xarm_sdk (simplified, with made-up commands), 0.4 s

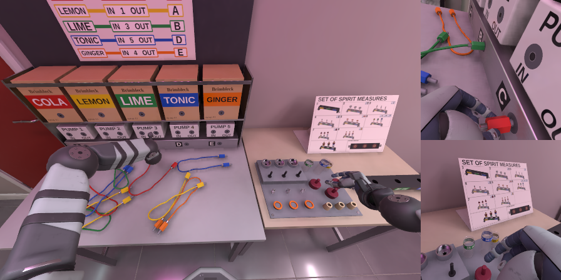R 404 -411 188, 52 37 -77, 57 -82 0, 16, tips 12 19 104, 13 60 106, 5 37 62, -8 34 56. L 676 303 44, 85 -15 -50, 6 -92 38, 0, tips 7 -38 100, 12 -61 105, 6 -38 53, -8 -37 47. Base. Head 0 45. Camera 128 -1 648, 71 0 -71, 0 -100 0
right.set_servo_cartesian([404.3, -411.0, 188.2, -179.8, -39.8, 34.9])
right.set_gripper_position(173)
right.move_thumb(12.2, 19.2, 104.2)
right.move_index(12.5, 59.9, 105.5)
right.move_middle(5.0, 36.6, 62.2)
right.move_ring(-8.4, 33.8, 55.7)
left.set_servo_cartesian([676.5, 302.9, 44.2, 143.0, -51.2, 34.2])
left.set_gripper_position(0)
left.move_thumb(7.3, -37.7, 99.9)
left.move_index(11.7, -60.9, 105.5)
left.move_middle(5.9, -37.7, 52.8)
left.move_ring(-8.2, -36.7, 46.6)
base.move(0.0, 0.0, 0.0)
head.move(0.1, 45.0)

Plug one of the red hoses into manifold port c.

right.set_servo_cartesian([407.3, -411.0, 187.0, -179.7, -39.7, 34.9])
right.set_gripper_position(169)
right.move_thumb(12.1, 19.5, 104.2)
right.move_index(12.2, 59.5, 105.5)
right.move_middle(4.9, 36.9, 62.9)
right.move_ring(-8.9, 33.6, 55.6)
left.set_servo_cartesian([694.6, 297.0, 50.9, 141.9, -52.0, 34.5])
left.move_thumb(19.3, -69.7, 75.9)
left.move_index(23.9, -8.3, 70.9)
left.move_middle(5.9, -37.7, 52.9)
left.move_ring(-8.3, -36.6, 46.3)
